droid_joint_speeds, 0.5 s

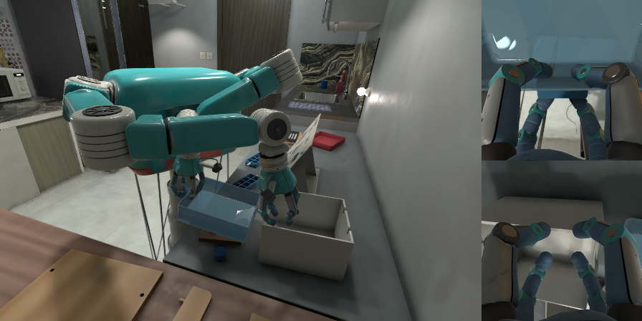R joints 87 26 -71 81 -99 81 82, 517 -6 156, 18 13 -97, -97 18 -16, 35, tips 0 -24 123, 24 0 123, 0 24 123, -24 0 123. L joints 112 6 -94 105 -77 58 104, 229 -94 103, -6 -4 -100, 98 -18 -5, 29, tips 0 21 122, 21 0 122, 0 -21 122, -21 0 122. Torso joints 451. Base. Camera 799 -376 504, -69 59 -42, 63 77 4

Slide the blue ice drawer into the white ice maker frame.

[-0.12, -0.01, -0.08, -0.01, -0.10, -0.12, -0.05, 0.73, 0.000, 0.000, 0.000, 0.000, 0.000, 0.000, 0.000, 0.000, 0.000, 0.000, 0.000, 0.000, 0.00, 0.00, 0.00, 0.00, 0.00, 0.00, 0.00, 0.89, 0.000, 0.000, 0.000, 0.000, 0.000, 0.000, 0.000, 0.000, 0.000, 0.000, 0.002, 0.000, 0.000, 0.000, 0.000, 0.000]
